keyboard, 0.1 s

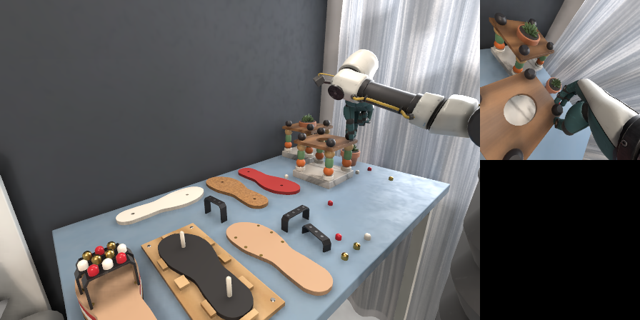R 338 202 776, 0 100 -1, 49 1 87, 27, tips 8 25 123, 24 66 125, 6 69 125, -10 43 56, -22 42 51. Base. Camera 346, -1 33 94, 100 4 0

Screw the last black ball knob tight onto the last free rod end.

> z5 thumb 1 1 1 index 0 -1 1 ring 0 0 5 little 1 -1 4
